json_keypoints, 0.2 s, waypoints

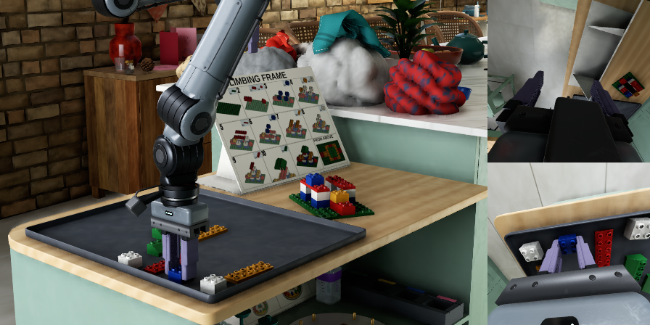R -167 -403 26, 0 0 -100, -4 100 0, 31. L 546 118 326, 0 0 -100, 0 -100 0, 94. Base. Camera -1076 -1389 540, 72 66 -24, 68 -74 0
{"right": {"points": [-166.4, -403.2, 145.8, -165.7, -428.2, 25.8, -167.7, -377.7, 25.9]}, "left": {"points": [545.8, 117.9, 445.8, 545.8, 60.9, 325.8, 545.8, 174.9, 325.8]}, "base": [0.0, 0.0, 0.000]}

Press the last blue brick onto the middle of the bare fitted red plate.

{"right": {"points": [-166.4, -403.1, 153.8, -165.9, -423.2, 33.8, -167.5, -382.7, 33.8]}, "base": [0.0, -0.1, 0.000]}
